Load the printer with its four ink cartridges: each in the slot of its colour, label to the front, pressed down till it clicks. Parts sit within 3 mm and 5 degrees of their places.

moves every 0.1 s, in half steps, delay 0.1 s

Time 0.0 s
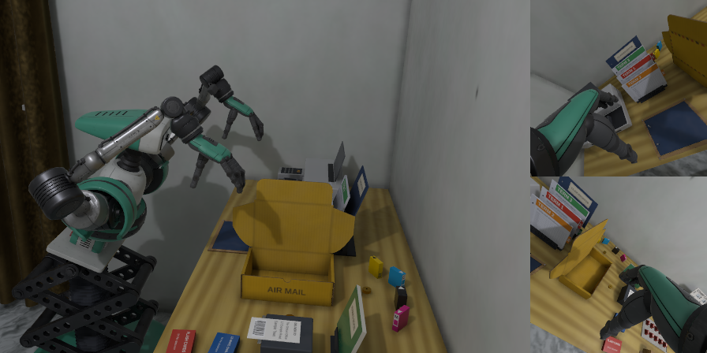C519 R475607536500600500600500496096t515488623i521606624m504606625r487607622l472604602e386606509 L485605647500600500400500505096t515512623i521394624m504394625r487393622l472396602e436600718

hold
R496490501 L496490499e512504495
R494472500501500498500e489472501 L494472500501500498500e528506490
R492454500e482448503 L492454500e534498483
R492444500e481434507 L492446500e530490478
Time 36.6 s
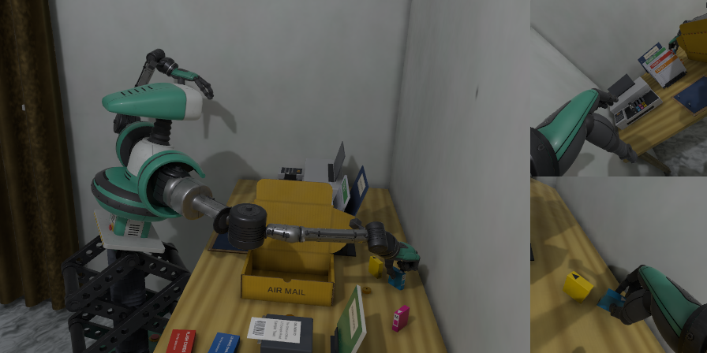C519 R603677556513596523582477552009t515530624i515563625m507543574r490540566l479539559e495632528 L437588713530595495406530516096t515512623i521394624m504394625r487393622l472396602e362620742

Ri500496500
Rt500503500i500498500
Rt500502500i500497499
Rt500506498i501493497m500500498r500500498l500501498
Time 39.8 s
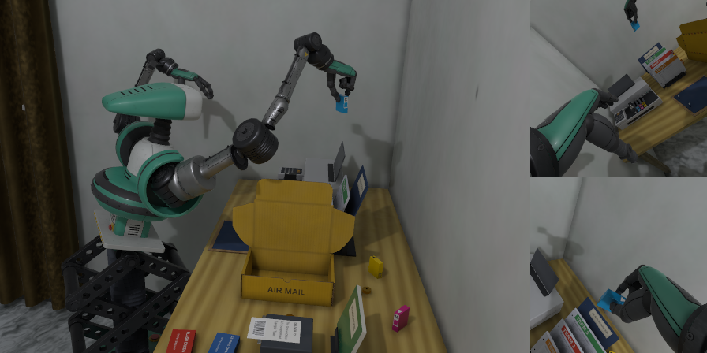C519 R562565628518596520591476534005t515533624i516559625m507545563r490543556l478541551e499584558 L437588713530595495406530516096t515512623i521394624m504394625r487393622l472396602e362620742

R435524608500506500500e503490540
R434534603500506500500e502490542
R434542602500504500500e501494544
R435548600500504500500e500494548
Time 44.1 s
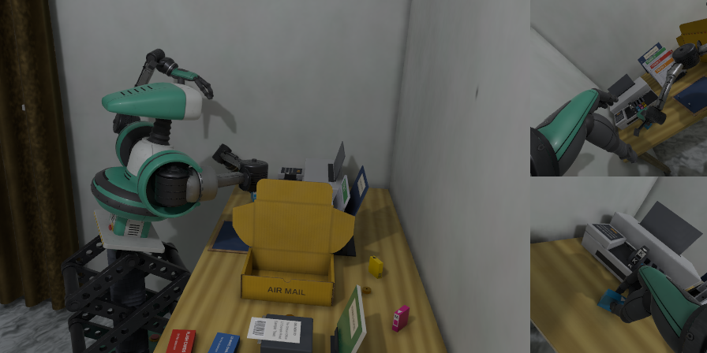C519 R495677716514597518596482522005t515533624i516559625m507545563r490543556l478541551e497630622 L437588713530595495406530516096t515512623i521394624m504394625r487393622l472396602e362620742

Rt500499500i500501500
Rt500499500i500501500
Rt500498500i500502500
Rt500498500i500502500
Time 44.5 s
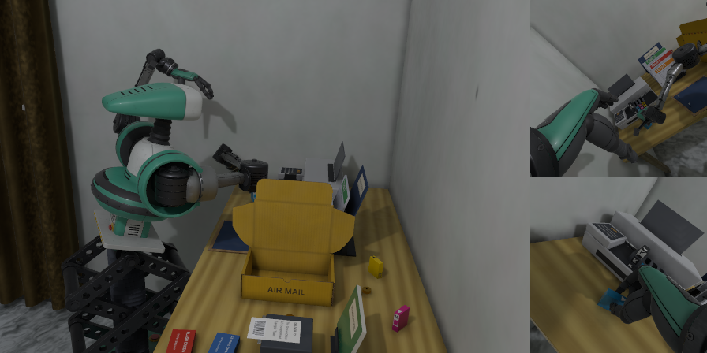C519 R495678716513598518596483522007t515531624i516561625m507545563r490543556l478541551e497631622 L437588714530595495406530516096t515512623i521394624m504394625r487393622l472396602e362620742

Rt500494500i499507500m500500502r500499501l500499501
Rt500495500m500499505r500497503l501498503
Rm500499504r500498506l500498505
Rm500498505
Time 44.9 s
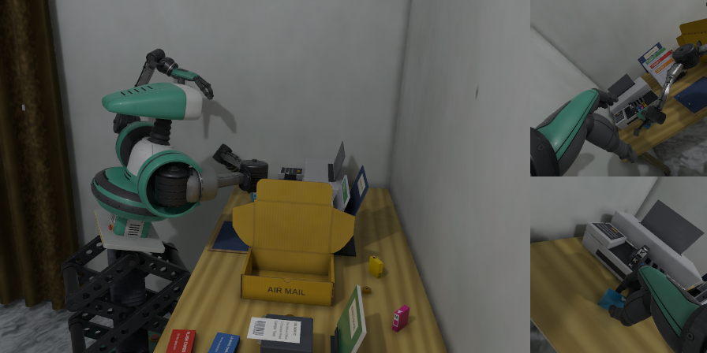C519 R495678716513598518596483522015t515526624i515567625m507544567r490540558l479540553e497631622 L437588714530595495406530516096t515512623i521394624m504394625r487393622l472396602e362620742

Rm499498504r500500503l500500502
Rt500500501m499499504r500500502l501500502
Rr500500502
Rm500501502r500500502
Rr500500502l500500502
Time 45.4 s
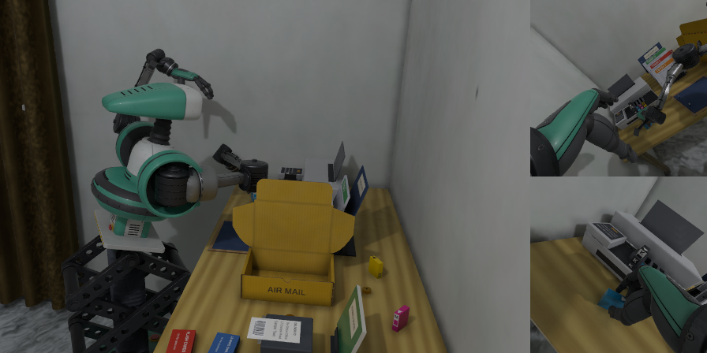C519 R495678716513597518596483522015t515525625i515569626m506542572r490540564l479539557e497631622 L437588713530595495406530516096t515512623i521394624m504394625r487393622l472396602e362620742

Rr500500502
R500492500m500501502l500500502
R500482500
R498470499
R498462499
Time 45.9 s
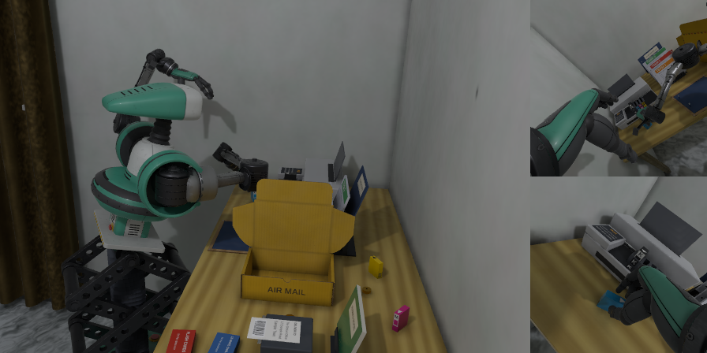C519 R495675716513597518596483522016t515526625i515569626m506543574r490540566l478539560e497630622 L437588714530595495406530516096t515512623i521394624m504394625r487393622l472396602e362620742

R498458499500498500500
R497460503500492500500
R491470510499476502500e510482488
R485484514497460503500e516488480
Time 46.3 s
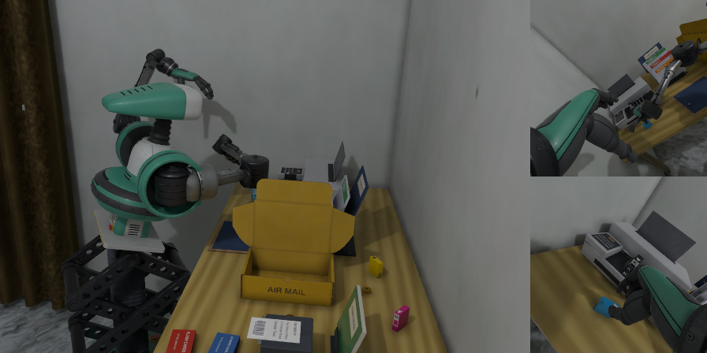C519 R494667716513597518595483526016t515526625i515569626m506543574r490540566l478539560e497627622 L437588714530595495406530516096t515512623i521394624m504394625r487393622l472396602e362620742

R480498517496446505500e521498473
R479504521496438507500e521506471
R481508522496436507500e518508474
R484512520494438505500
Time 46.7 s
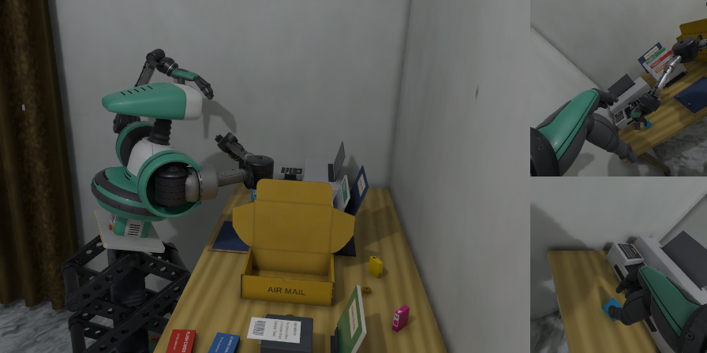C519 R490667720502598518578487562016t515526625i515569626m506543574r490540566l478539560e501626617 L437588713530595495406530516096t515512623i521394624m504394625r487393622l472396602e362620742

R496510513495446503500
R505506506497452503500
R516498496496450505500
R522492490494442505500
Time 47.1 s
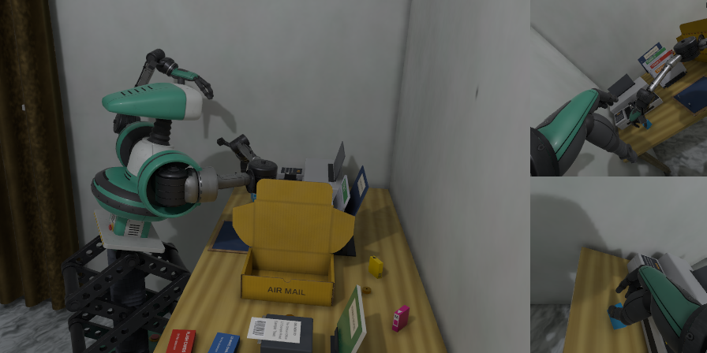C519 R489668722494599513549491587016t515526625i515569626m506543574r490540566l478539560e503628613 L437588714530595495406530516096t515512623i521394624m504394625r487393622l472396602e362620742

R525486487493436502500
R523482486494434500500t500498500i500501500
R517478484494436500500t500492500i500507500
R511478483494440498500t500487500i500512500
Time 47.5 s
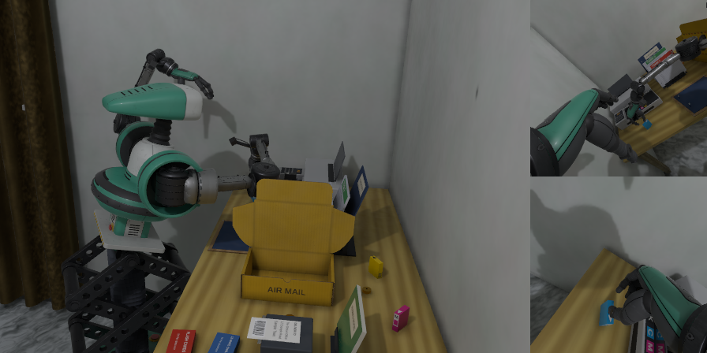C519 R494665719488599504506496600017t515524625i515570626m506543574r490540566l478539560e505630609 L437588713530595495406530516096t515512623i521394624m504394625r487393622l472396602e362620742

R505486483496456499500t500487500i500513500
R500494485496472499500
R498500491498486499500
R499500496
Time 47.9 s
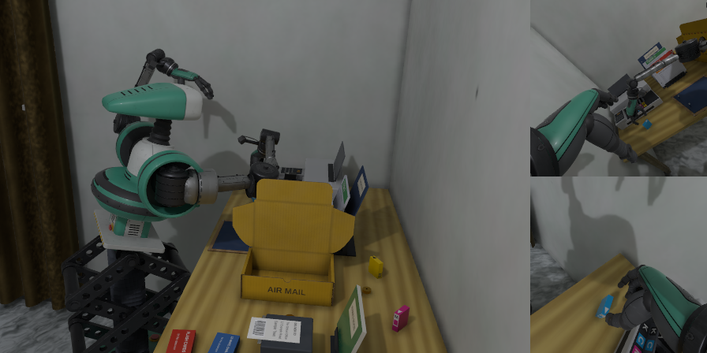C519 R495663716489599498477499597038t515511625i515583626m506543574r490540566l478539560e504631612 L437588713530595495406530516096t515512623i521394624m504394625r487393622l472396602e362620742

hold
hold
hold
R502518501498498499500e499500498
R504538501
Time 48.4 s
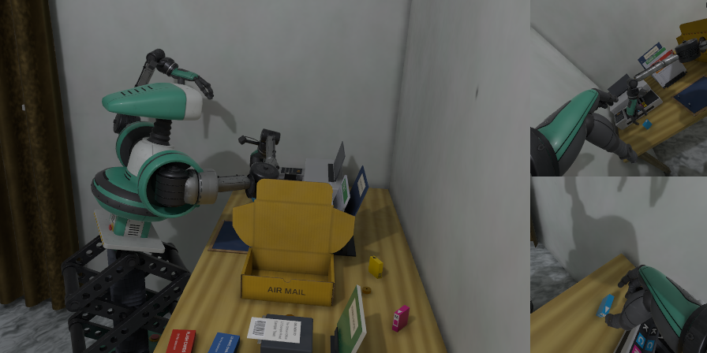C519 R495663716489599498477499597039t515510625i515584626m506543574r490540566l478539560e504631611 L437588713530595495406530516096t515512623i521394624m504394625r487393622l472396602e362620742

R504550501
R502552499
R502544499
R501534498
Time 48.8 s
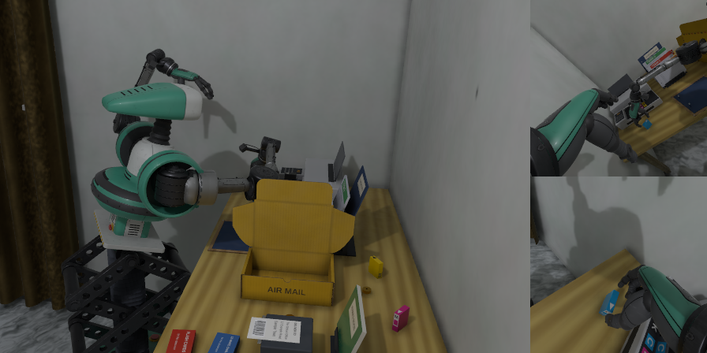C519 R495672716489599497476500597039t515510625i515584626m506543574r490540566l478539560e503635611 L437588714530595495406530516096t515512623i521394624m504394625r487393622l472396602e362620742

R500518500
hold
hold
hold
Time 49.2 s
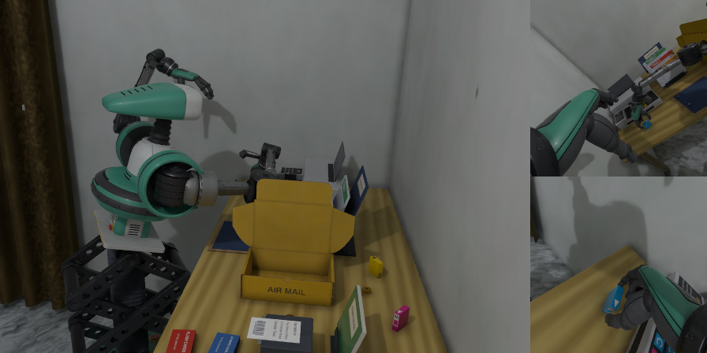C519 R495677716489599497476500597039t515510625i515584626m506543574r490540566l478539560e503637611 L437588713530595495406530516096t515512623i521394624m504394625r487393622l472396602e362620742

hold
Rt500503500i500498500
Rt500505500i500495500
hold
Rt500503500i500495500
Rt500503500i500495500
Rt500503500i500494500
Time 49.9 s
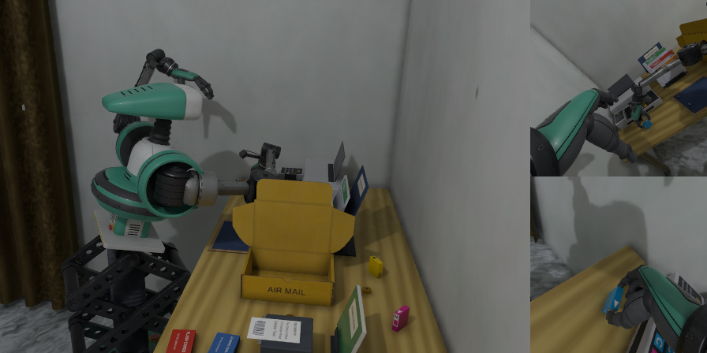C519 R495677716489599497476500597031t515515625i515578626m506543574r490540566l478539560e503637611 L437588714530595495406530516096t515512623i521394624m504394625r487393622l472396602e362620742

Rt500504500i500498500
Rt501503499i501496499
Rt501508499i501492499m500500497r500500498l500500498
Rt501511498i501488498r500500497l501500497
R500494500m500500497r500500497
R500466500500504500500t501513498i501488498m500500497r500500497l501501497
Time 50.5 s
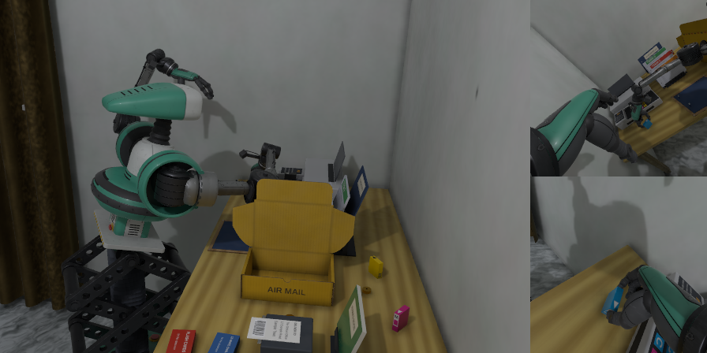C519 R495677716489599497476500597028t515517624i515575625m506543572r490540563l479539557e503637611 L437588714530595495406530516096t515512623i521394624m504394625r487393622l472396602e362620742

R500434500500512500500m500500497r500500497
R502406499500536500500m500500497r500500497l500500498e514442488
R505392497500558500500m500500497r500500497l500500498e516424480
R509392497500572500500
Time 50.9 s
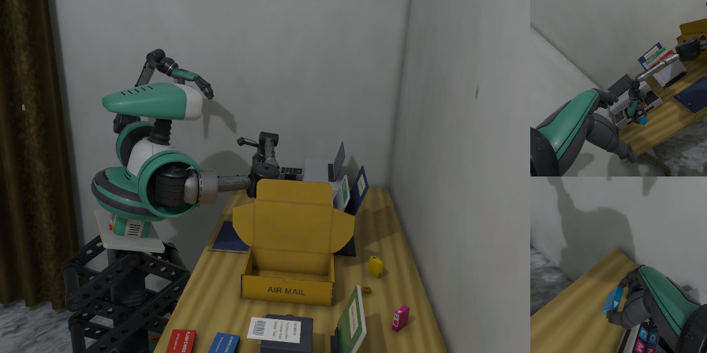C519 R496662716488599499493500600028t515517624i515575625m506543568r490540560l479540555e505631610 L437588714530595495406530516096t515512623i521394624m504394625r487393622l472396602e362620742

R514402496500574500500t500512498m500500497r500501498l500501498
R522408496500576500500
R531416495500576500500
R544426492500576500500m500501498r500501498l500501498
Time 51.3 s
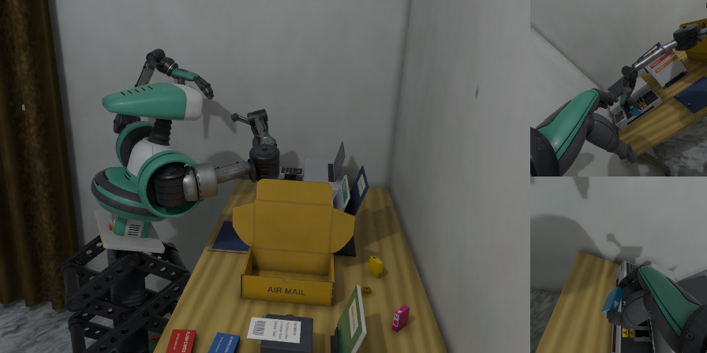C519 R500642715490599505546500589028t515517624i515575625m506544565r490541558l478541552e505615608 L437588713530595495406530516096t515512623i521394624m504394625r487393622l472396602e362620742

R557438490498574499500e475442515
R570458489498574499500
R581476488501574498500m500501499r499502499e472460525
R588502486501576498500e472478529
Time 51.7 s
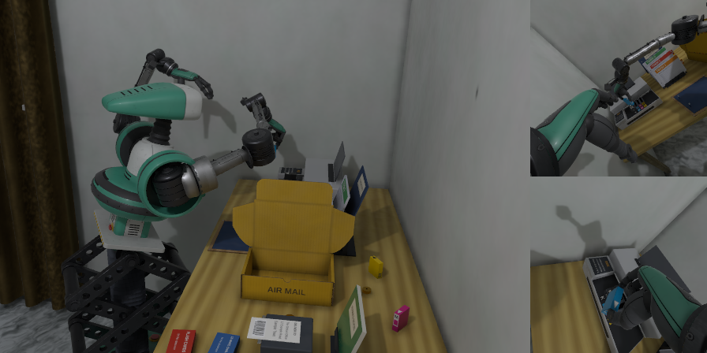C519 R513631713493599509585501553028t515517624i515575625m506545563r490542556l478541551e501603611 L437588713530595495406530516096t515512623i521394624m504394625r487393622l472396602e362620742

R586520486501574498500
R567548491498566499500
R548566493498556499500
R524572497500538500500
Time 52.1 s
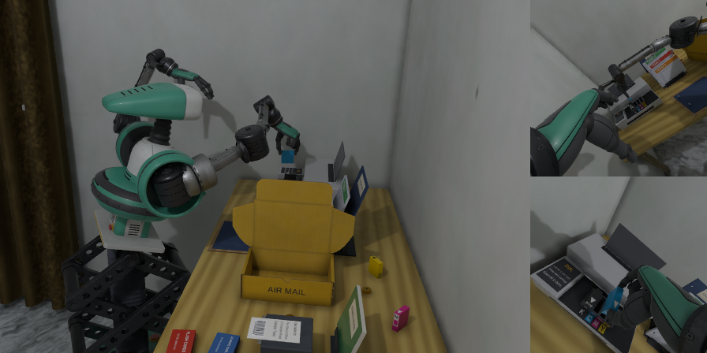C519 R529637711499599511600501505029t515517624i515575625m506545562r490543556l478542551e495602619 L437588713530595495406530516096t515512623i521394624m504394625r487393622l472396602e362620742

R511564499501522498500
R502550499
R499532498
R498514499
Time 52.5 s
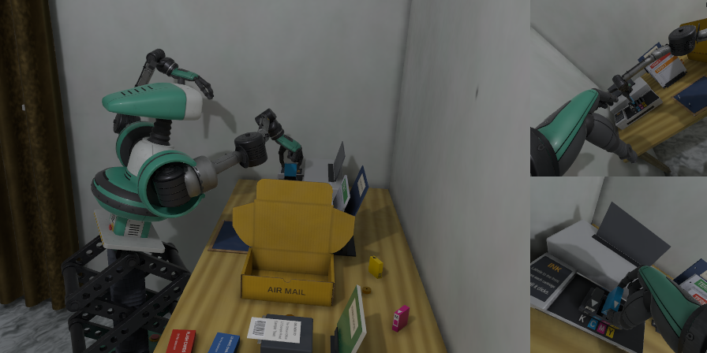C519 R531649710501599511600500490029t515517624i515575625m506545562r490543556l478542551e494609623 L437588714530595495406530516096t515512623i521394624m504394625r487393622l472396602e362620742

R500504500
hold
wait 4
R500510500499502502500
R500520500e499506502
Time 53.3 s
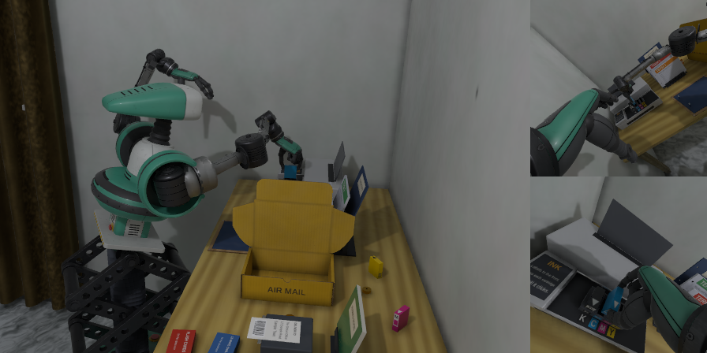C519 R531650710501599511600500491029t515517624i515575625m506545562r490543556l478542551e495609622 L437588714530595495406530516096t515512623i521394624m504394625r487393622l472396602e362620742

R499526502502502501500e502506501
R500524500
R501524498
R500522500
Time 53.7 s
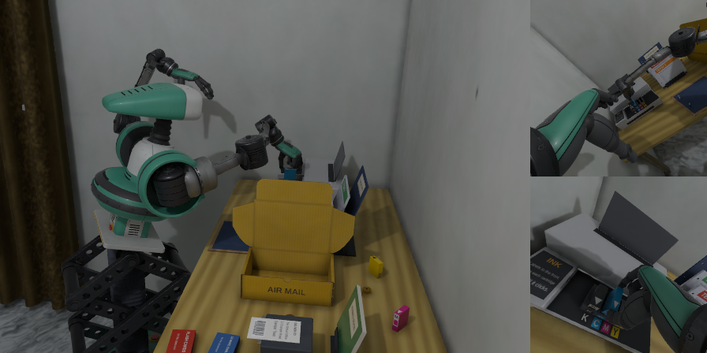C519 R531655711500599512599501489029t515517624i515575625m506545562r490543556l478542551e495611622 L437588714530595495406530516096t515512623i521394624m504394625r487393622l472396602e362620742

R498514499
R498506499
hold
hold
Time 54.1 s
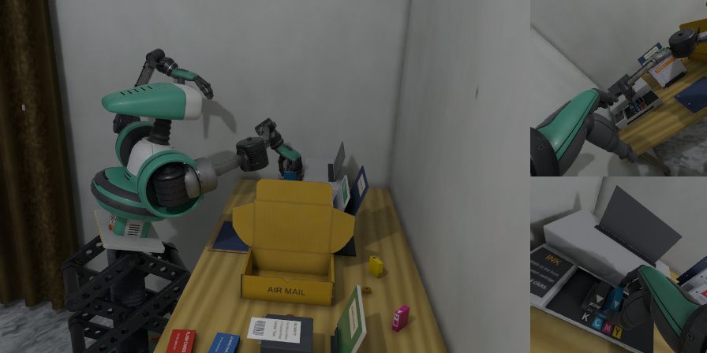C519 R531658711501599512599501489029t515517624i515575625m506545562r490543556l478542551e496612622 L437588713530595495406530516096t515512623i521394624m504394625r487393622l472396602e362620742

R500506500t502523495i503477494m500499502r500500501l501500501
Rt504538488i506463486r500499502
R500510500t505545483i507456481m500500501r500500501
R500514500t505545483
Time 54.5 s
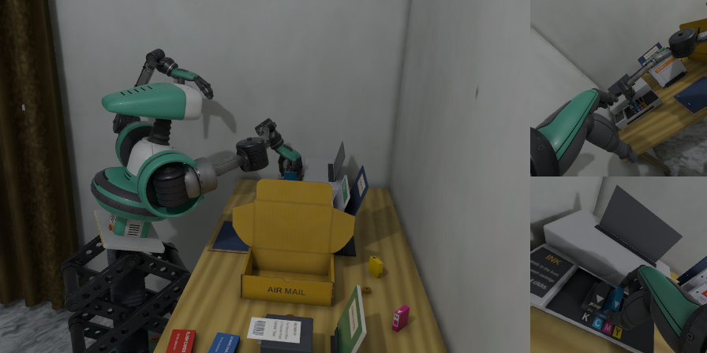C519 R531658711501599512599501489027t514517624i514574625m506544564r490542557l479542551e496612622 L437588713530595495406530516096t515512623i521394624m504394625r487393622l472396602e362620742

R500520500t505546482m500500499r500501499
R502526501i508456480m500500499l500500499
R502526501e503520503
R501528498e505526504
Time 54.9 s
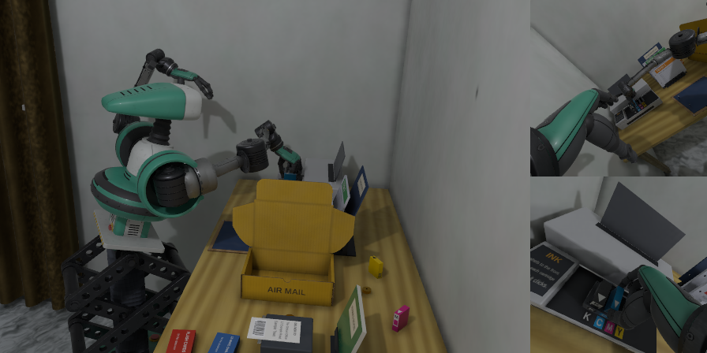C519 R531660711501599512599501489026t515519624i515574625m506545563r490543556l478542551e496613622 L437588713530595495406530516096t515512623i521394624m504394625r487393622l472396602e362620742

R502534499e504526499
R504540501e503528503
R504542501
R504536501
